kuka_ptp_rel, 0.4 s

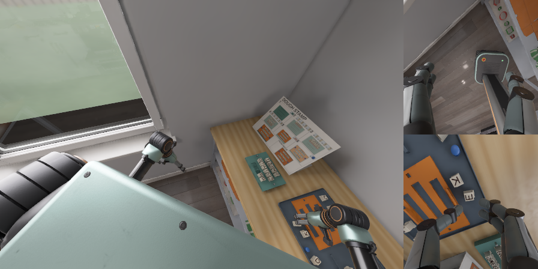R joints -15 35 100 34 -84 -100, 342 -404 84, 0 1 -100, -27 96 1, 29, tips 0 -23 145, 12 23 146, -12 22 146. L joints -17 17 122 17 -104 99, 321 290 154, 0 0 -100, 0 -100 0, 126, tips 0 75 145, 12 -74 147, -12 -74 147. Torso joints 892. Base. Camera 118 27 844, 54 23 -81, 39 -92 0

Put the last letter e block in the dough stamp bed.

R: PTP_REL {A1 -0.97, A2 0.29, A3 -1.68, A4 0.28, A5 2.46, A6 -6.25}
R: GRIP(28.4)
L: PTP_REL {A1 -0.06, A2 -0.12, A3 0.11, A4 -0.14, A5 -0.05, A6 -0.04}
